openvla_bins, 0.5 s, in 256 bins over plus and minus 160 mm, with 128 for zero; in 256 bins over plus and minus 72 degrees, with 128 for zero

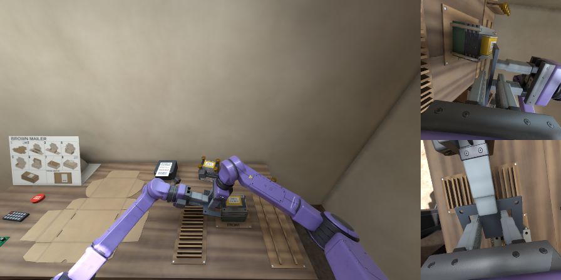R 6 264 620, -35 78 52, 1 -56 83, 38. L -27 262 619, 94 29 18, 34 -78 -52, 22. Base. Camera 1565, 0 -83 -56

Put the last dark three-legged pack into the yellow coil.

139 117 142 123 151 138 1 73 101 131 128 128 128 167 128 128 128
